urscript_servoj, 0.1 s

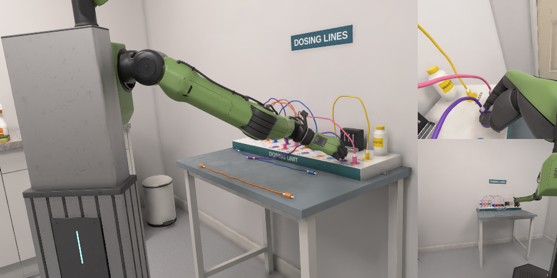R joints -2 58 71 -71 157, 386 -743 873, 54 -55 -64, -73 -68 -3, 1, tips 15 36 124, 16 58 126, 6 45 63, -10 43 56. Torso joints 696. Base. Camera -916 -486 1220, 97 17 -19, 15 -98 -9
servoj([-0.0318, 1.0139, 1.2477, -1.2391, 2.7423])
rq_move(252)
set_thumb([0.015, 0.036, 0.124])
set_index([0.016, 0.058, 0.126])
set_middle([0.006, 0.045, 0.063])
set_ring([-0.010, 0.043, 0.056])
set_torso([0.696])
set_base([0.000, 0.000, 0.0000])

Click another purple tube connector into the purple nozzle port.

servoj([-0.0373, 1.0081, 1.2272, -1.1972, 2.7269])
rq_move(255)
set_thumb([0.018, 0.064, 0.111])
set_index([0.021, 0.030, 0.112])
set_base([0.000, 0.000, -0.0001])
